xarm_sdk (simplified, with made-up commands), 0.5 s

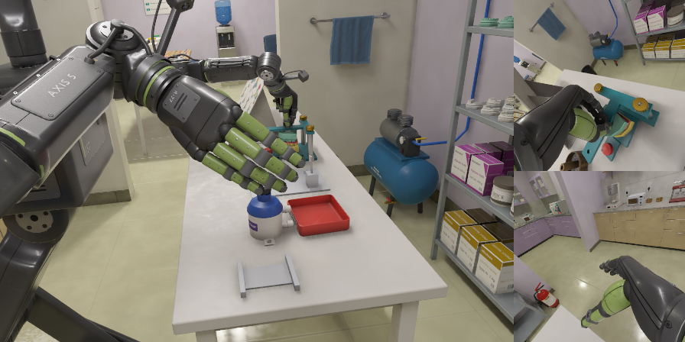R 418 -344 328, 73 18 -66, 24 -97 0, 96, tips 15 -12 123, 21 106 124, 4 106 125, -13 107 122, -28 104 102. L 593 428 121, -1 1 -100, -58 -82 0, 23, tips 21 -27 125, 18 -65 125, 1 -64 125, -10 -40 66, -21 -39 60. Base. Camera 355 -784 497, 9 91 -41, 99 -13 -6
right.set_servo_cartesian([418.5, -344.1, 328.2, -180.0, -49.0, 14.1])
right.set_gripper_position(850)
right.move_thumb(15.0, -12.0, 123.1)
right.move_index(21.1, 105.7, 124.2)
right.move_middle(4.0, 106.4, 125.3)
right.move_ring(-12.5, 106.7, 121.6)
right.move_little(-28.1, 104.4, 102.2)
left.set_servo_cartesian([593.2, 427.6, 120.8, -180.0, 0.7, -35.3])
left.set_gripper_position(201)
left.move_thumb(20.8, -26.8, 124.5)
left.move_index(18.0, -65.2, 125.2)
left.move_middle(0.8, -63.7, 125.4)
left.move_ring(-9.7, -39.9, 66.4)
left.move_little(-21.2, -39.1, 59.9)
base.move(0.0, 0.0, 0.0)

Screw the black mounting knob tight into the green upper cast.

right.set_servo_cartesian([418.3, -344.2, 328.3, -179.9, -49.1, 14.0])
right.move_thumb(14.9, -12.0, 123.1)
right.move_index(21.1, 105.6, 124.2)
right.move_ring(-12.6, 106.7, 121.6)
left.set_servo_cartesian([592.5, 427.4, 120.6, -180.0, 0.7, -35.3])
left.set_gripper_position(80)
left.move_thumb(10.6, -36.3, 121.7)
left.move_index(23.4, -54.9, 123.4)
left.move_middle(8.7, -60.0, 123.2)
left.move_ring(-9.7, -40.0, 65.6)
left.move_little(-21.0, -39.1, 60.0)
base.move(0.1, -0.1, 0.0)
